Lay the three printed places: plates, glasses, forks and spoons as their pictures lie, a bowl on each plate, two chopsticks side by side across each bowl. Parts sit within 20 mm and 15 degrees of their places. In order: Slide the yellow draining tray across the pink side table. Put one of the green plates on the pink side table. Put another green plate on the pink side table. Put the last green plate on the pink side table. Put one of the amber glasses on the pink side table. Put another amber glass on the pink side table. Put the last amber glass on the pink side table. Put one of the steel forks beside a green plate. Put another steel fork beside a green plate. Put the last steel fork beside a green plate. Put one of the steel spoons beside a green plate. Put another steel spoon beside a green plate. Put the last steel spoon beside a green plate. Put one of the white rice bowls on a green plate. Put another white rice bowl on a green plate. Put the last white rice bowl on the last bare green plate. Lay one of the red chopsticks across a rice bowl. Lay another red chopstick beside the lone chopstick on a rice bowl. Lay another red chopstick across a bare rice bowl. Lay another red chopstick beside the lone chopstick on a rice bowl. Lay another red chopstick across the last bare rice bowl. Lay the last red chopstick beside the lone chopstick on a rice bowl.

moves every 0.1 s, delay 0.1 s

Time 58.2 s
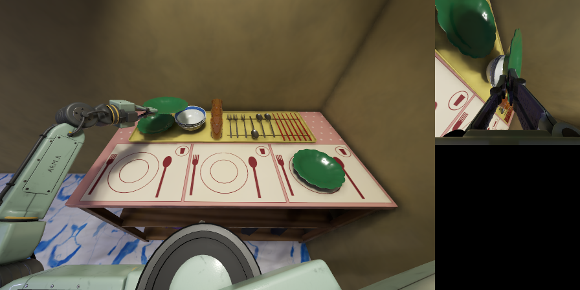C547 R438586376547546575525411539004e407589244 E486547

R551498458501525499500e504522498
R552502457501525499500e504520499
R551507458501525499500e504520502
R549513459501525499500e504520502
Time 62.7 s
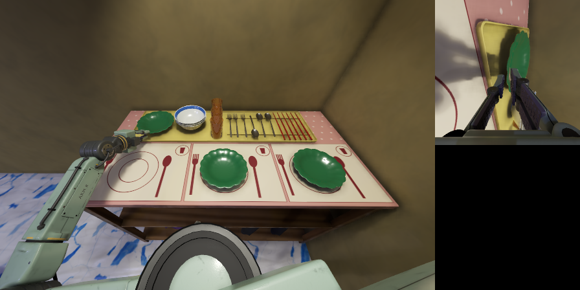C547 R412621382512550586506413550012e410601240 E486547

R503509515
R502508513
R501504508
hold
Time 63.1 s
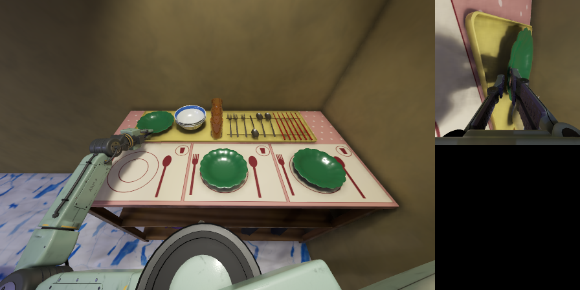C547 R413625388512550586506414550012e410603246 E486547

hold
hold
R500500500500500501488
hold
hold
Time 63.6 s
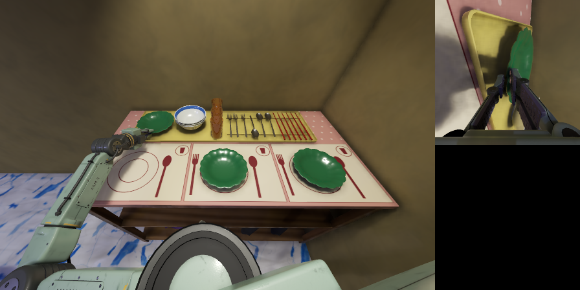C547 R413625389511550586507414550012e410603247 E486547

hold
hold
hold
R500502499499500500500
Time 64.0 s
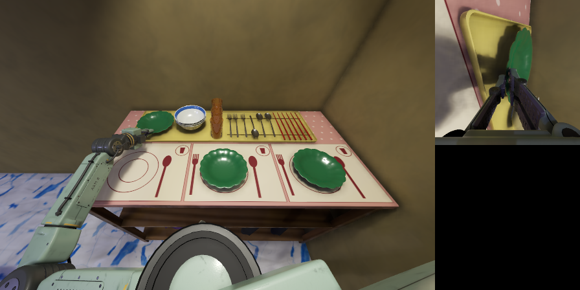C547 R413625389511550586507413549006e410604247 E486547

Re499495499
hold
hold
hold
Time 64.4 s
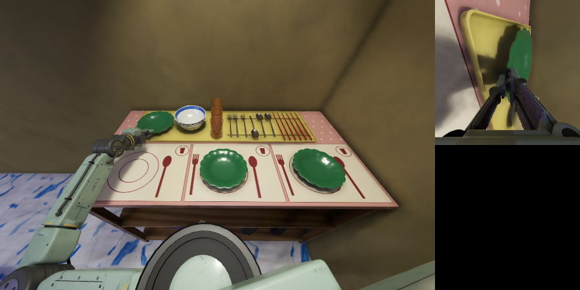C547 R413625389511549587506413548006e410603246 E486547

R500493499
R500482499
R500464499
R500452499e493470503
